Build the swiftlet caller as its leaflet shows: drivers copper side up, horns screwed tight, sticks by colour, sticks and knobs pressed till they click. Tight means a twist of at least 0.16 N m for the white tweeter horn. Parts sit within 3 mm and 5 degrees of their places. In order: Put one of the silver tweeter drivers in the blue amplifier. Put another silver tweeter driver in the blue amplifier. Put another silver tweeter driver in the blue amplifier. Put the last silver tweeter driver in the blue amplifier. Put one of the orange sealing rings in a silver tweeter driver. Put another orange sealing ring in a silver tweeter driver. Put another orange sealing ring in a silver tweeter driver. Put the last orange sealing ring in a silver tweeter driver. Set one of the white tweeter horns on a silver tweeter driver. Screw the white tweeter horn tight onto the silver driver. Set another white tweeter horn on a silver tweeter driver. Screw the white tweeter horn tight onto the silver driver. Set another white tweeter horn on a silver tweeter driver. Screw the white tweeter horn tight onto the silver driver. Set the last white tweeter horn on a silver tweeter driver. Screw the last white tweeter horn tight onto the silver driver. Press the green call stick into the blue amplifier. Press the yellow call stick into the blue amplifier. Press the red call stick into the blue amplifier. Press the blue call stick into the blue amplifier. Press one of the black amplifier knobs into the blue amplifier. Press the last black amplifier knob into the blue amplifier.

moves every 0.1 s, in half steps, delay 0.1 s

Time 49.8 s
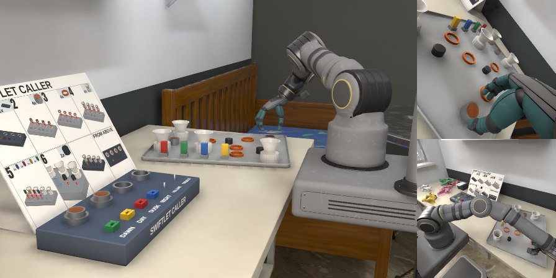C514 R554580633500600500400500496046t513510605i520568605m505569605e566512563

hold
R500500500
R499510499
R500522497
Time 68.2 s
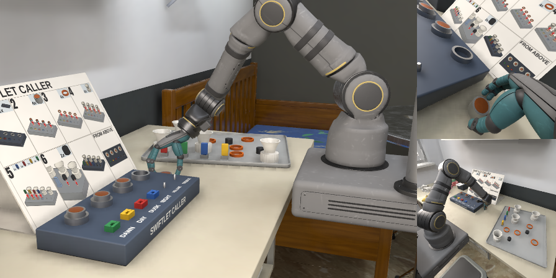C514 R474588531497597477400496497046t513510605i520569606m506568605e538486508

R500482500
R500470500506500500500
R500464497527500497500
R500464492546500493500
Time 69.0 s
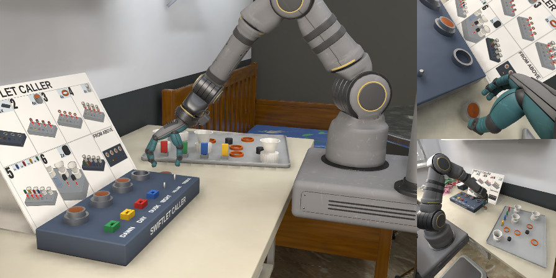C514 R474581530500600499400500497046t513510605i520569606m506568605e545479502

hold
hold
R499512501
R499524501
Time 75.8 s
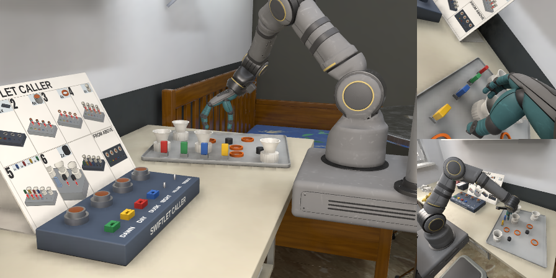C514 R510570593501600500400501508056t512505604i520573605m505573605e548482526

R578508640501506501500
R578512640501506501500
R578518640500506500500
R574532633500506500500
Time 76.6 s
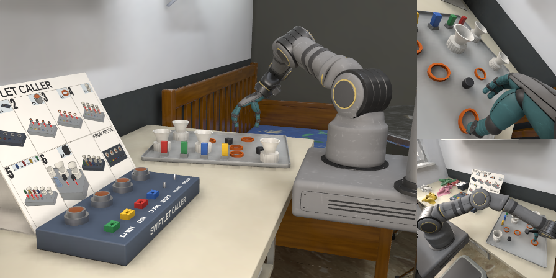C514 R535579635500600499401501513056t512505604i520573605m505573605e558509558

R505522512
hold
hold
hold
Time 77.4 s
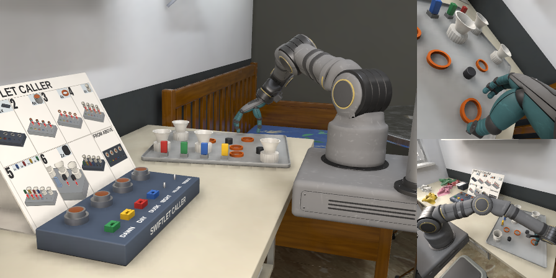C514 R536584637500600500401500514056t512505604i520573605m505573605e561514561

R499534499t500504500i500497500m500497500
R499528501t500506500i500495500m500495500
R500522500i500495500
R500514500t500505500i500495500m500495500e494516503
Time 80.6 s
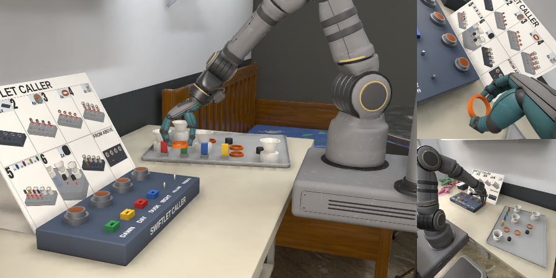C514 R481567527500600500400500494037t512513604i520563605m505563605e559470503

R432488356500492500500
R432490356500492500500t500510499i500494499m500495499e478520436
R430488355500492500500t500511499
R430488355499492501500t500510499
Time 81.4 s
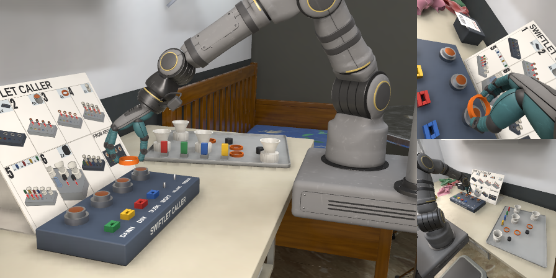C514 R457563479501600500401501485038t512513604i520563605m505563605e552478482

R433500357499492501500
R434514365499492501500
R441532378499494501500
R457550409499496501500
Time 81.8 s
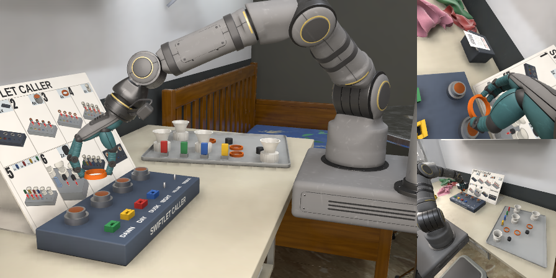C514 R445564456501600500402501481037t512513604i520563605m505563605e546491469

R472556444
R487542474499498501500
hold
Rt501508499i500496500m500496499
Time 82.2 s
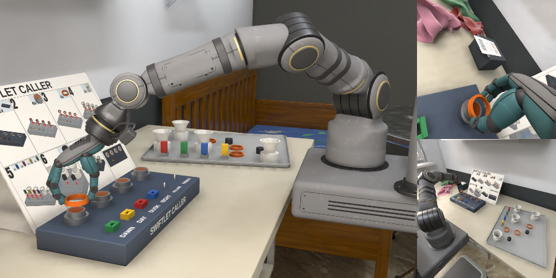C514 R440572445501600500402501479037t512513604i520563605m505563605e540503464

hold
hold
hold
hold
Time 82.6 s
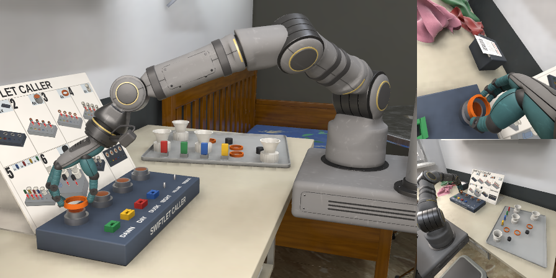C514 R440573445500600500402500479038t512513604i520563606m505563605e540503464

R500498506
hold
hold
hold
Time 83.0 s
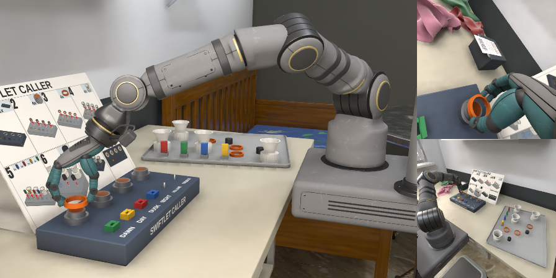C514 R440573446500600500402500479038t512513604i520563606m505563605e540503465

hold
R500502506487500498500
R497506508473500498500
R497510511466500496500
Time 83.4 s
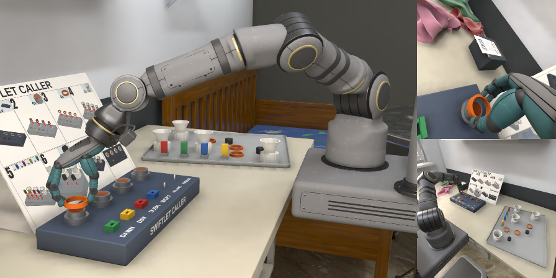C514 R440573446501600497402500479038t512513604i520563606m505563605e539503465

R497510511466500496500
R498510507475500496500
R498506504
R501504499497500500500
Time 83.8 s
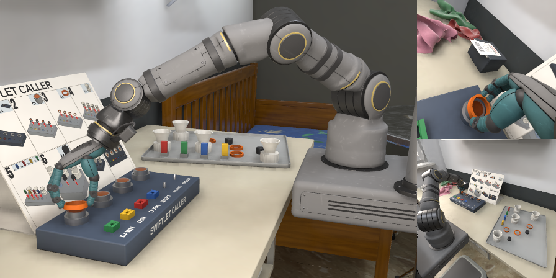C514 R440575447502598479402498479038t512513604i520563606m505563605e536500473

R502502496507500502500
R503504494517500503500
R503508494527500505500
R502512496528500507500
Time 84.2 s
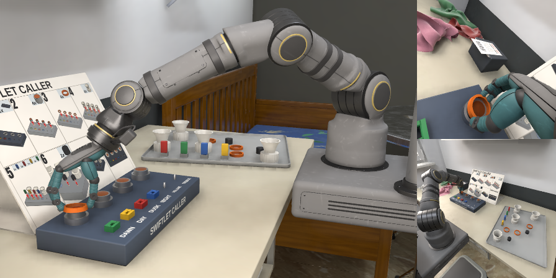C514 R440576446502599484402498479038t512513604i520563606m505563605e536500472

R503514497525500507500
R500510500
hold
R500500503503500500500
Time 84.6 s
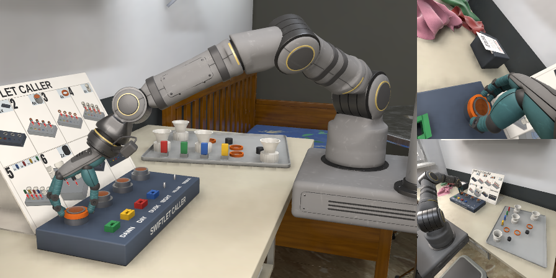C514 R440578446499600496402498479038t512513604i520563606m505563605e538503466

R500500503
hold
hold
hold
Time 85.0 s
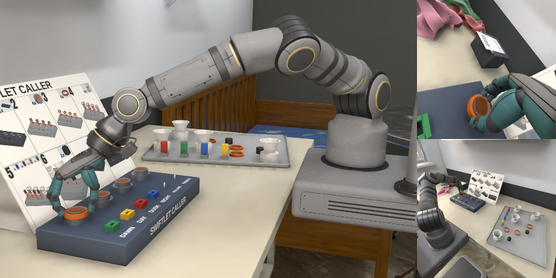C514 R440578446499600497402498479038t513513604i520563606m505563605e538504466

R501502501t500506499m500497499
Rt500502500i500499500m500499500
R501504501t500499500i500501500m500501500
Rt500499500i500502500m500501500
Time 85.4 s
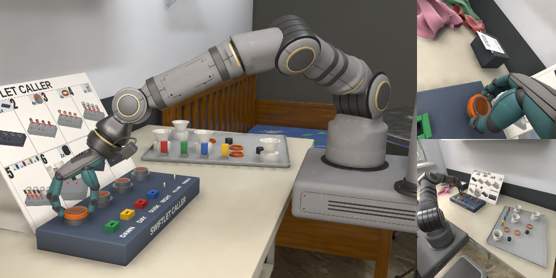C514 R440578446499600497402498479039t512512604i520564606m505563605e538504466

R500500503t500498500i500502500m500502500
Rt500497500i500502500m500502500
R500488503t500495500i500507500m500506500
R503468509t500494500i500508500m500508500
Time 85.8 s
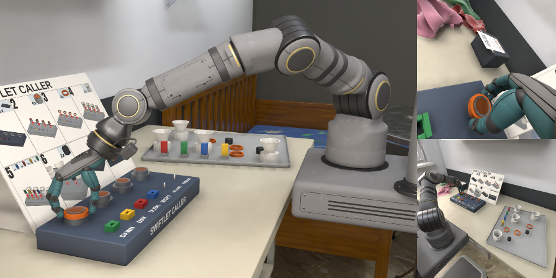C514 R440578446499600497402498479044t512510604i520566606m505566605e538504466

R511444520e520466501
R529434558
R549438597501500499500
R565456628
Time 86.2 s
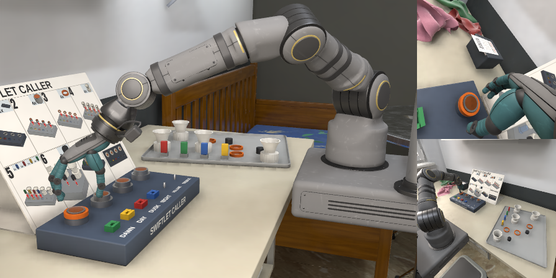C514 R443570451499600497402498479056t512505604i520574606m505573605e541499466

R573474643503500497500
R577488650
R578494651503500497500e538430585
R579496650e539442584
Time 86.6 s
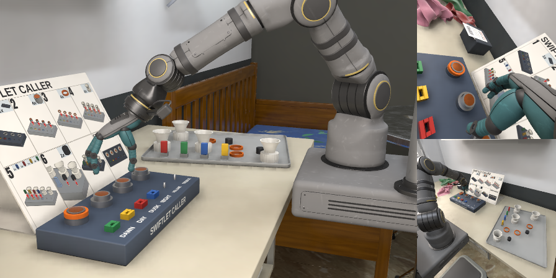C514 R455566474499600498402499480056t512505604i520574606m505573605e548483478

R579498650503500497500
R581500652
R581500652
R582498650
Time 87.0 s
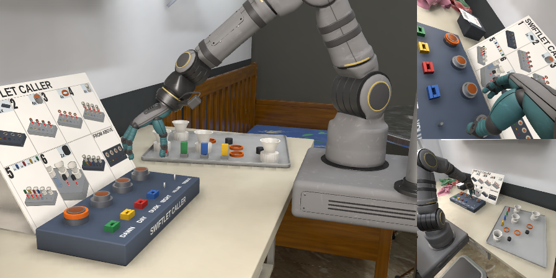C514 R468565499500600500402499480056t512505604i520574606m505573605e555473492

R582498650
R582498650
R582498650
R584498649
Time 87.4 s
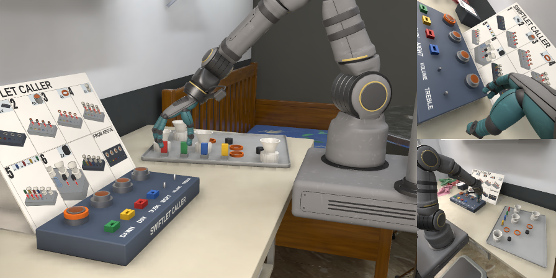C514 R482565523500600500402500479056t512505604i520574606m505573605e561470503

R585498647e499502531
R585500647
R585500647
R585500647
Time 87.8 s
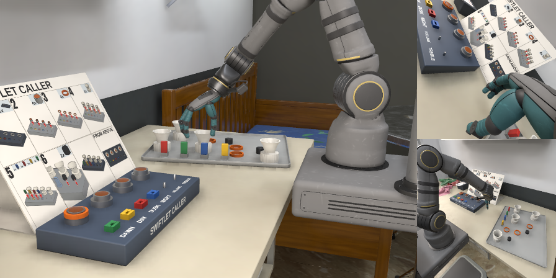C514 R497565548500600500402500479056t512505604i520574606m505573605e562469509

R588502648
R588512645
R587526643
R577554627e451562589
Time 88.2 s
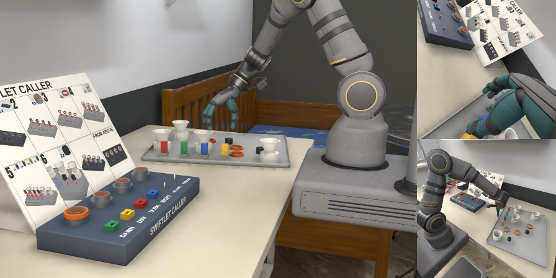C514 R512565572500600500402500479056t512505604i520574606m505573605e557473518

R565578609e456572590
R545588572e465568577
R527582541e475554556
R511556515
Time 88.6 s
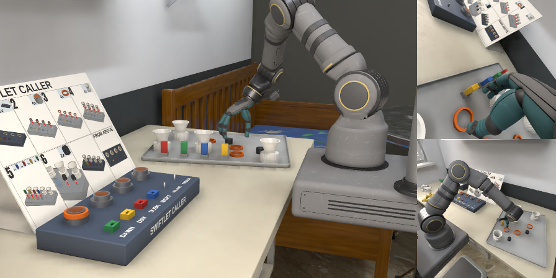C514 R522578589501600499402500479056t512505604i520574606m505573605e550484533

hold
hold
hold
hold
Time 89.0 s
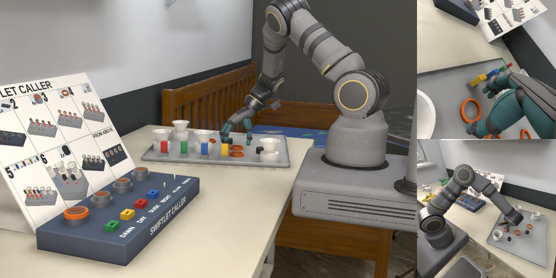C514 R523583590500600500402500479056t512505604i520574606m505573605e548488536

hold
hold
hold
R499500499
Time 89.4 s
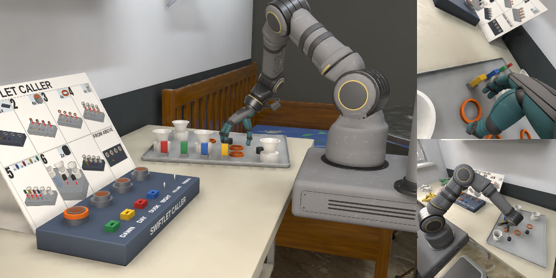C514 R523583590500600500402500479056t512505604i520574606m505573605e548488536

hold
hold
R500512500
R501524499
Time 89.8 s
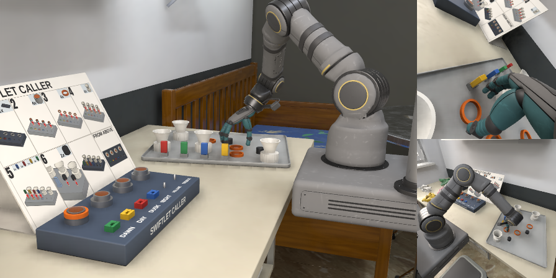C514 R523583590500600500402500479056t512505604i520574606m505573605e548488536

R500534500
R500534500t500504500i500499500m500497500
R500528500t500506500i500497500m500495500
R500522500t500506500
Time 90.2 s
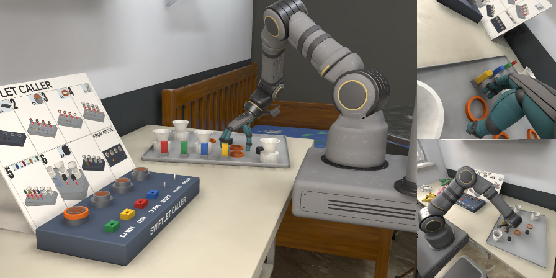C514 R523588589501600500402501479054t512506604i520573606m505572605e547491538

Rt500505500i500497500m500495500
R500506500t500505500i500496500m500495500
R500504500m500495500
R500504500500500500500t500504500i500496500m500495500
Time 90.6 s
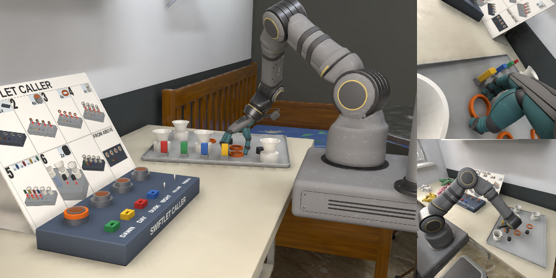C514 R523590589500600500402500479043t512513604i520570606m505566605e547492539

Rt500499500i500496500m501500500
R501498499i500495500
R500474497i500494500m500501500
R497442494
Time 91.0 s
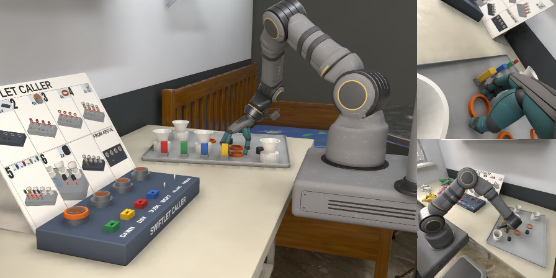C514 R523590589500600500402500480041t512512604i520566606m506566605e547492539

R487402480i499499500
R475378458t501506500i499498500m500498500
R455382428t501511499i499496499m500496499e539422407
R439400399t501513499i500494499m500494499e545428401
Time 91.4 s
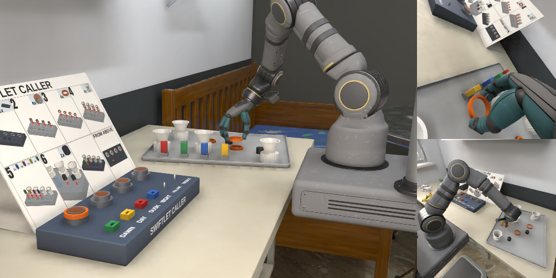C514 R521574585500600500402500480040t513512604i520564606m505565605e550484532

R425432378t501511499
R419460365t501511498i499492499m500495499
R415480361
R413492357
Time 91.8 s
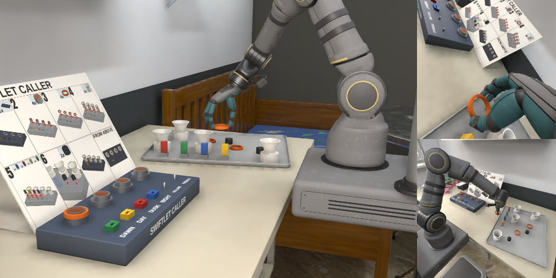C514 R508563566500600500402500480038t513514605i520564606m505564605e558472516

R413496357
R413498357
R415498358
R415498358
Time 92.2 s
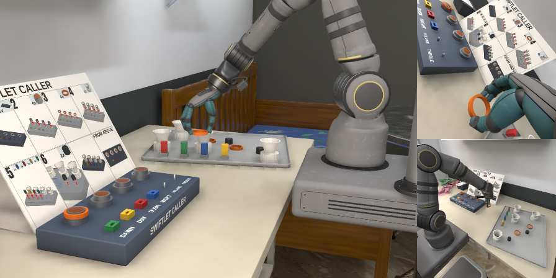C514 R493562542500600500402500480038t513514604i520564606m505564605e564469508

R415498358
R413498357e476510457
R416500357e468514448
R416498357
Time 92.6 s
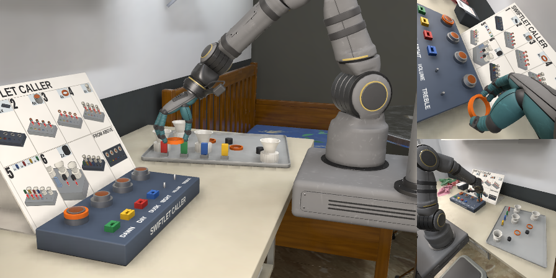C514 R478562518500600500402500480038t513514604i520564606m505564605e562469503

R416498357
R416498357
R416502357
R417508358
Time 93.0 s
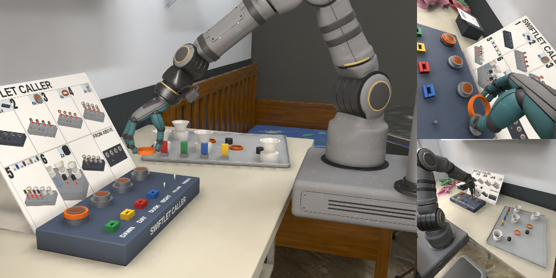C514 R464562494500600500402500480038t513514604i520564606m505564605e555473492

R420520364
R428534376t500511498e451574420
R445550406
R464556441
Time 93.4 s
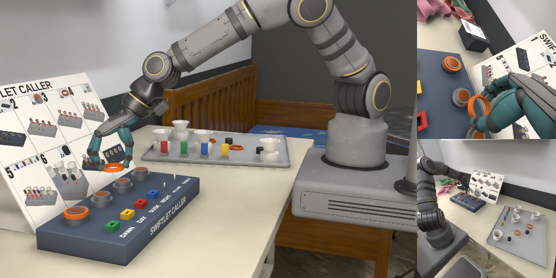C514 R451566472501600500402501479037t512514604i520563606m505564605e547483479

R481542474
R492522491
hold
hold
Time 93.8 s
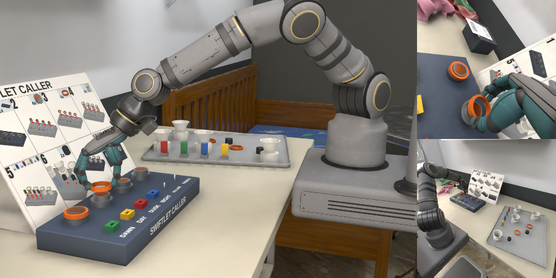C514 R447573466500600500402500479037t512514604i520563606m505564605e542490474

hold
hold
hold
R500498506
